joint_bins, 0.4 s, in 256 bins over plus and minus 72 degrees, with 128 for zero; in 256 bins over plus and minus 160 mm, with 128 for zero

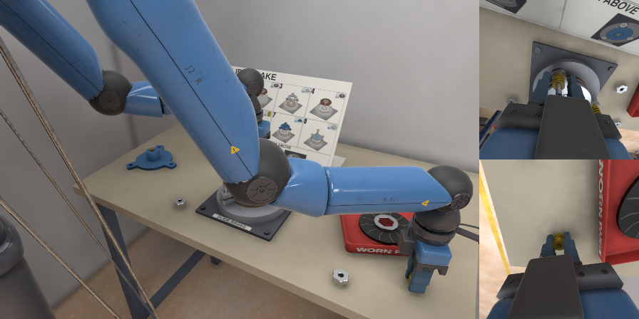R joints 43 19 65 0 -83 -160, 416 -534 16, 0 0 -100, 89 45 0, 20. L joints -34 25 68 0 -92 45, 498 -68 83, 0 0 -100, 20 -98 0, 38. Torso joints 830. Base. Camera -140 -574 586, 65 56 -52, 63 -77 -4

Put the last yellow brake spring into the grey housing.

126 123 142 128 119 127 0 128 127 138 128 119 128 157 128 128 128 128
